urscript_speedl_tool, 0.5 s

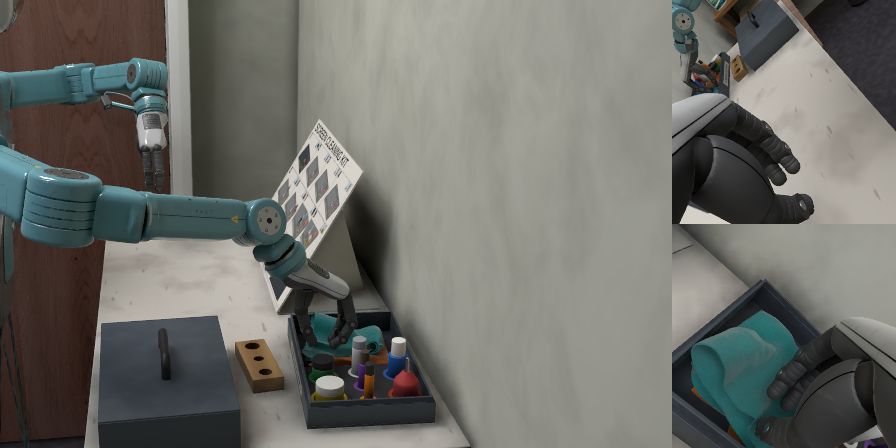R -2 629 1278, 0 100 0, 99 0 14, 17, tips 15 31 124, 21 62 125, 4 63 125. L -355 529 1753, 0 100 0, -33 0 94, 20, tips 16 -29 124, 21 -64 125, 4 -64 125. Base. Camera 665, 1 33 95, 100 -3 0

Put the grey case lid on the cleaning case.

speedl(in_tool([-0.040, 0.001, 0.003, 0.00, 0.00, 0.00]), a=5) # right
rq_move(211) # right
set_thumb([0.000, 0.000, 0.000]) # right
set_index([0.000, 0.000, 0.000]) # right
set_middle([0.000, 0.000, 0.000]) # right
speedl(in_tool([0.000, 0.000, 0.000, 0.00, 0.00, 0.00]), a=5) # left
rq_move(202) # left
set_thumb([0.000, 0.000, 0.000]) # left
set_index([0.000, 0.000, 0.000]) # left
set_middle([0.000, 0.000, 0.000]) # left
set_base([0.000, 0.000, 0.000])
